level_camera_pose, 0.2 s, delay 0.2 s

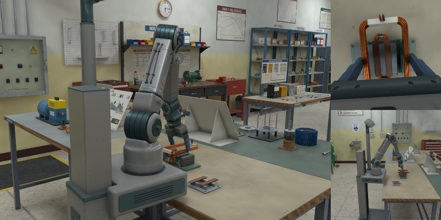R 76 459 1572, 23 95 20, 67 -1 -74, 101. Base. Camera 1412, 0 17 98, 100 -1 0
R519615643523595520567499426101 B500500500

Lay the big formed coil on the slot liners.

R519616643523595520566500425090
